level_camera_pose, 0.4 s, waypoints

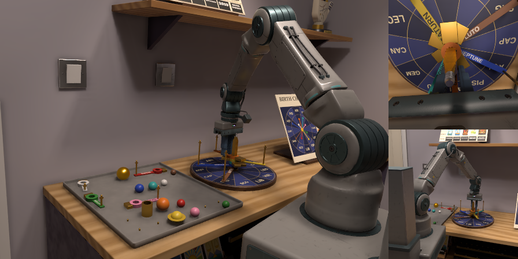R 144 348 1186, 0 100 0, -75 0 -66, 19. Base. Camera 423, 1 22 98, 100 -6 0
R536587546500600500425500434019 B500500500

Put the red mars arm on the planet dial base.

R529572545500600500411500454019
